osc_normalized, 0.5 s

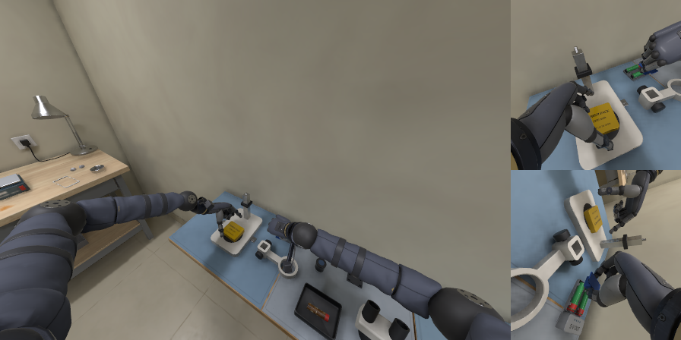R 590 44 72, 52 -14 -84, 26 96 0, 10, tips 16 29 124, 17 62 125, 7 45 62, -10 42 56, -22 42 51. L 573 253 79, -13 -43 -89, -94 33 -2, 72, tips 15 12 123, 15 -106 124, 6 -44 74, -10 -40 66, -22 -39 59. Camera 136 24 676, 80 23 -55, 27 -96 0

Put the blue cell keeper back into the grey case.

[0.276, -0.170, -0.142, -0.001, 0.002, 0.028, 1.00, 0.000, 0.000, 0.000, 0.000, 0.000, 0.000, 0.000, 0.000, 0.000, 0.000, 0.000, 0.000, 0.000, 0.000, 0.000, 0.000, 0.000, 0.000, 0.000, 0.000, 0.000, -0.50, 0.000, 0.000, 0.000, 0.000, 0.000, 0.000, 0.000, 0.000, 0.000, 0.000, 0.000, 0.000, 0.000, 0.000, 0.000]
